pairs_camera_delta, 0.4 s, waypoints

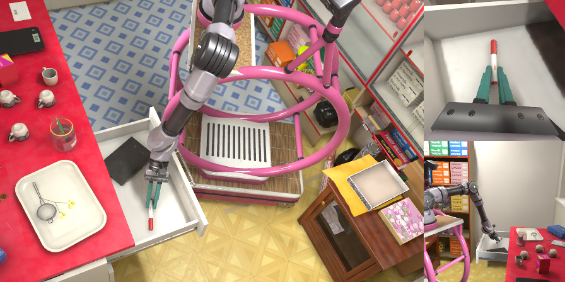R -218 231 1521, -20 95 23, -96 -14 -23, 13. Camera 1442, 17 -53 -83

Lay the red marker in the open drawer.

position x=+0 y=+0 z=+1 rotation rx=+0.1 ry=+0.0 rz=+0.0 grip=+15
